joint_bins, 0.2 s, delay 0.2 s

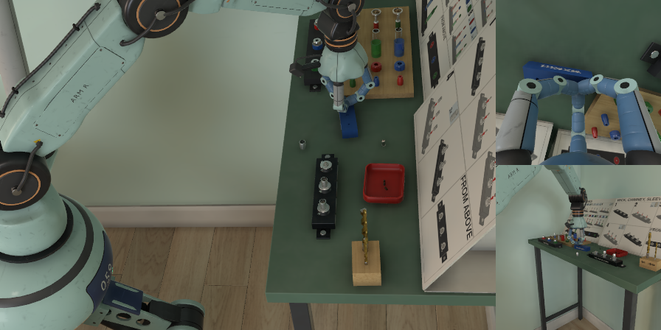R joints -28 39 70 -6 61 -45, 521 286 24, 1 0 -100, 25 97 0, 0, tips 0 -7 133, 6 3 133, -6 3 133. Torso joints 191. Camera 552 -797 958, -16 70 -70, 99 8 -15

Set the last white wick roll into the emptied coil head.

128 126 126 128 132 128 0 128 128 128 128 128 128 128 128 128 128
